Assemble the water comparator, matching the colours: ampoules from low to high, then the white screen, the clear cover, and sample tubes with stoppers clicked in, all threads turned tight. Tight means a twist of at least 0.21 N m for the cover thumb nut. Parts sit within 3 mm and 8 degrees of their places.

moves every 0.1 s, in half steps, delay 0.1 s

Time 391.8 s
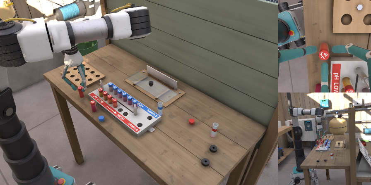C540 R420692491500600500598500521035t500476700i521512699m479512700e490590448

R497506500
R497500500
Rt500503500i498499501m503498500
Rt500506500i493496501m505497500
Ri496498500m505497500
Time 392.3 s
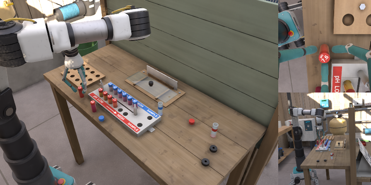C540 R420693491500600500598500521031t500478700i520511700m481511700e490590448

Rt500506500i494497500m505497500
Rt500502499i497498499m502499499
Rt500506498i491495497m507496497
Rt500510497i486492495m513492495
Rt500512496i485491494m515491495
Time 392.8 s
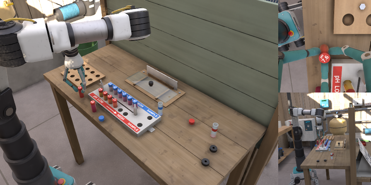C540 R420693491500600500598500521019t500484699i513508699m486508699e490590448

R497494500i485491494
R497476500t500509497i488493495m511494496
R497450500
R497412500t500508498e508452484
R496382498e513434477
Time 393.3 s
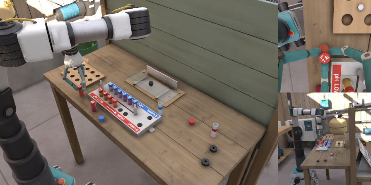C540 R420688492500600500598500521017t500485699i513508699m487508699e491587447

R497362500
R502364493
R530388477
R564422455t500511497i486491495m513492495
R594458435t500512496i484490494m515491494
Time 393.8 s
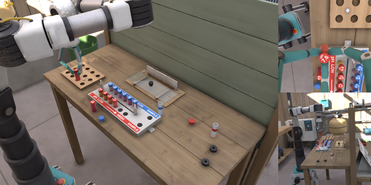C540 R422662490500600500598500521017t500485699i513507699m487507699e495574436

R609480422t500513495i483489493e534506326
R614494421t500508497i488492495m510494496e522512320
R614498421
R614500421t500508498
R614498421
